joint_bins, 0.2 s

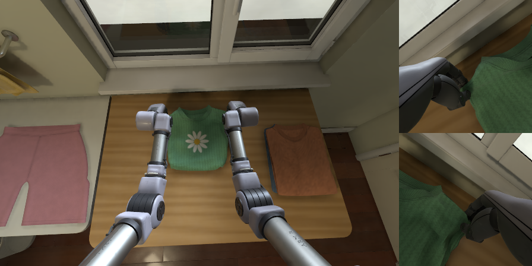R joints 23 -10 65 -8 -51 5, 615 -169 65, 0 7 -100, 100 0 0, 0, tips 16 48 120, 22 61 126, 5 58 125, -11 54 122, -30 55 109. L joints 22 -11 65 -9 -51 5, 612 159 65, 0 -8 -100, -100 0 0, 0, tips 16 -47 120, 22 -60 125, 5 -62 125, -12 -56 121, -30 -57 109. Torso joints 619. Base. Camera 216 -2 866, 36 -1 -93, -4 -100 0

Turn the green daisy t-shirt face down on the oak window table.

122 128 146 134 119 122 0 128 128 128 128 128 128 128 128 128 128 128 128 128 128 128 123 128 146 133 118 122 0 128 128 128 128 128 128 128 128 128 128 128 128 128 128 128 128 128 128 128
